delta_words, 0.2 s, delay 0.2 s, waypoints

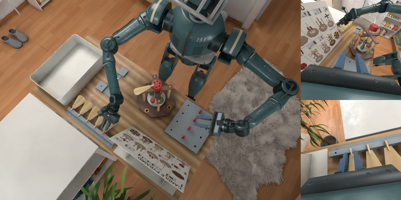R -275 1184 277, -42 71 -57, -81 0 59, 18. L 234 1009 268, -83 47 29, 33 -1 94, 29. Base. Camera 2078, 0 94 35, 100 1 0

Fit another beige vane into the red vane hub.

R left 13 down 22 near 19 tipaway 0 L right 0 B500500500
